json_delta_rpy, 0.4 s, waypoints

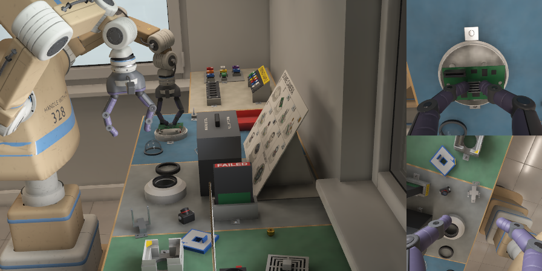R 326 -234 1049, 0 0 -100, -97 -25 0, 64, tips 0 -40 146, 0 40 147. L 371 442 817, 0 -1 -100, 100 0 0, 12, tips 0 15 146, 0 -14 146. Base. Camera 529 -1529 1526, -2 93 -36, 100 0 -6

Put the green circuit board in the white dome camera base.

{"right": {"position": {"x": 0.2, "y": 0.2, "z": -0.1}, "grip": 0.51, "thumb": {"thumb_x": 0.0, "thumb_y": -0.3, "thumb_z": -0.8}, "index": {"index_x": 0.0, "index_y": 0.4, "index_z": 0.0}}, "left": {"position": {"x": -0.5, "y": 1.1, "z": -2.4}, "grip": 0.00, "thumb": {"thumb_x": 0.0, "thumb_y": -13.2, "thumb_z": -5.4}, "index": {"index_x": 0.0, "index_y": 18.2, "index_z": -8.0}}}
